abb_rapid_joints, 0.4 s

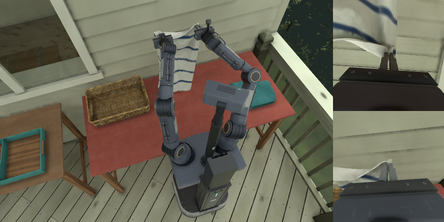R joints 18 40 93 66 -109 71 -138, 636 -153 1469, 97 1 -26, 1 -100 0, 4. L joints -51 25 -31 56 -34 46 28, 636 97 1471, 93 0 -36, -1 100 0, 4. Torso joints 569. Base. Camera -460 300 2403, 52 -9 -85, -27 -96 -7
T_ROB_R: MoveAbsJ [18.0,39.6,93.0,66.3,-108.9,70.9,-137.9], vmax, fine, tool0;
T_ROB_R: g_MoveTo 4.1;
T_ROB_L: MoveAbsJ [-51.4,25.3,-30.6,55.7,-34.0,45.8,28.1], vmax, fine, tool0;
T_ROB_L: g_MoveTo 4.4;
Set_torso [568.9];
Set_base [0.0,0.0,0.0];

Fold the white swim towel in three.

T_ROB_R: MoveAbsJ [12.7,45.0,88.4,58.6,-114.1,64.7,-140.5], vmax, fine, tool0;
T_ROB_R: g_MoveTo 0.0;
T_ROB_L: MoveAbsJ [-44.1,31.5,-29.3,50.5,-31.2,37.9,26.7], vmax, fine, tool0;
T_ROB_L: g_MoveTo 0.0;
Set_base [0.1,-0.1,0.0];
